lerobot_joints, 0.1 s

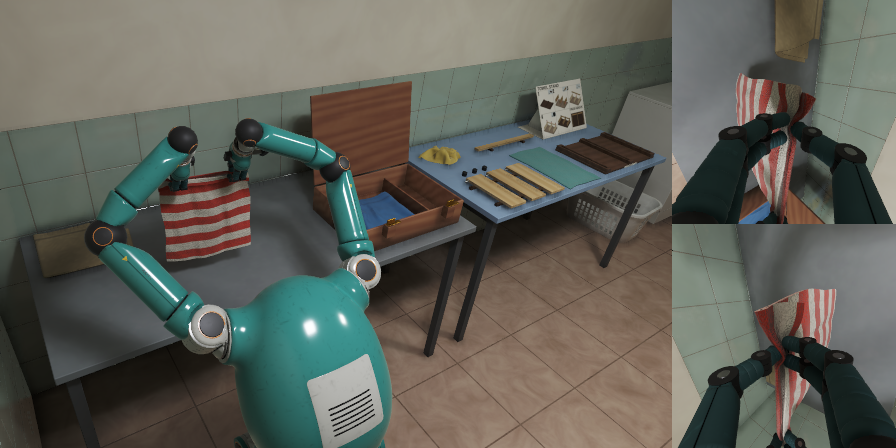R joints 164 47 -70 83 95 -109 -106, 505 -25 390, 58 -3 -81, -81 5 -58, 0, tips 0 -10 145, 12 6 146, -12 6 146. L joints 159 67 -67 92 -83 108 58, 521 148 390, 57 -3 -82, 82 -5 58, 1, tips 0 16 145, 12 -2 145, -12 -3 145. Torso joints 298. Base. Camera -794 521 1153, 67 -49 -55, -55 -83 8
{"right_j1.pos": 163.9, "right_j2.pos": 46.9, "right_j3.pos": -69.7, "right_j4.pos": 83.2, "right_j5.pos": 94.5, "right_j6.pos": -109.4, "right_j7.pos": -105.5, "right_grip.pos": 0, "right_thumb_x.pos": 0.0, "right_thumb_y.pos": -10.5, "right_thumb_z.pos": 145.3, "right_index_x.pos": 11.5, "right_index_y.pos": 5.9, "right_index_z.pos": 145.9, "right_middle_x.pos": -11.5, "right_middle_y.pos": 5.9, "right_middle_z.pos": 145.7, "left_j1.pos": 159.0, "left_j2.pos": 66.7, "left_j3.pos": -66.7, "left_j4.pos": 91.9, "left_j5.pos": -83.3, "left_j6.pos": 107.5, "left_j7.pos": 57.7, "left_grip.pos": 1, "left_thumb_x.pos": 0.0, "left_thumb_y.pos": 16.0, "left_thumb_z.pos": 145.3, "left_index_x.pos": 11.5, "left_index_y.pos": -1.7, "left_index_z.pos": 145.0, "left_middle_x.pos": -11.5, "left_middle_y.pos": -3.0, "left_middle_z.pos": 144.9, "t1.pos": 297.8, "forward.pos": 0.0, "left.pos": 0.0, "turn_left.pos": 0.0}

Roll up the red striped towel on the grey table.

{"right_j1.pos": 163.8, "right_j2.pos": 49.9, "right_j3.pos": -67.8, "right_j4.pos": 87.6, "right_j5.pos": 96.5, "right_j6.pos": -110.3, "right_j7.pos": -105.3, "right_grip.pos": 0, "right_thumb_x.pos": 0.0, "right_thumb_y.pos": 16.5, "right_thumb_z.pos": 128.8, "right_index_x.pos": 11.5, "right_index_y.pos": -14.5, "right_index_z.pos": 135.1, "right_middle_x.pos": -11.5, "right_middle_y.pos": -14.2, "right_middle_z.pos": 135.0, "left_j1.pos": 160.5, "left_j2.pos": 65.7, "left_j3.pos": -66.3, "left_j4.pos": 94.6, "left_j5.pos": -81.9, "left_j6.pos": 109.5, "left_j7.pos": 63.5, "left_grip.pos": 0, "left_thumb_x.pos": 0.0, "left_thumb_y.pos": -10.4, "left_thumb_z.pos": 131.5, "left_index_x.pos": 11.5, "left_index_y.pos": 16.2, "left_index_z.pos": 135.0, "left_middle_x.pos": -11.5, "left_middle_y.pos": 14.6, "left_middle_z.pos": 135.3, "t1.pos": 297.8, "forward.pos": 0.0, "left.pos": 0.0, "turn_left.pos": 0.0}
